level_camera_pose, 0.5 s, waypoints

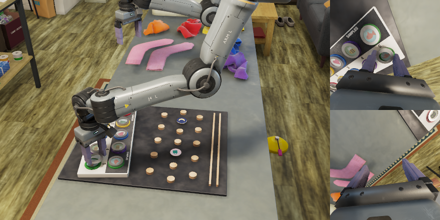R -157 622 1484, 0 100 0, -69 0 -73, 94. L -234 796 925, 1 100 0, -71 1 -70, 47. Base. Camera 859, 0 56 83, 100 1 0
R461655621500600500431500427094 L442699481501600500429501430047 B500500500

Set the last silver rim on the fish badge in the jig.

L439703482500600500429500430037
